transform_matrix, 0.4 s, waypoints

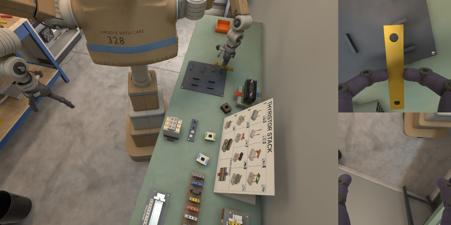R 313 -352 290, 0 0 -100, 0 100 0, 126, tips 0 -74 146, 0 74 147. L -31 537 75, -1 0 -100, -77 64 1, 16, tips 0 18 130, 0 -15 130. Base. Camera 773 87 918, -51 6 -86, 12 99 -1
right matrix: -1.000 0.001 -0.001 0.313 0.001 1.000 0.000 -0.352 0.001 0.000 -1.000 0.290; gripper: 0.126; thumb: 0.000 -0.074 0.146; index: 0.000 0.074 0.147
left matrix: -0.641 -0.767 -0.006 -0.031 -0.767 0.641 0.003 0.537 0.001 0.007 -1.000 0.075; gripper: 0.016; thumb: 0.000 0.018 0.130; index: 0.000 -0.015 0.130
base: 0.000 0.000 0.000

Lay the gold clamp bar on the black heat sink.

right matrix: -1.000 0.001 -0.001 0.313 0.001 1.000 0.001 -0.352 0.001 0.001 -1.000 0.290
left matrix: -0.937 -0.349 -0.005 0.041 -0.349 0.937 -0.002 0.569 0.005 0.000 -1.000 0.130; gripper: 0.002; thumb: 0.000 0.011 0.126; index: 0.000 -0.001 0.124
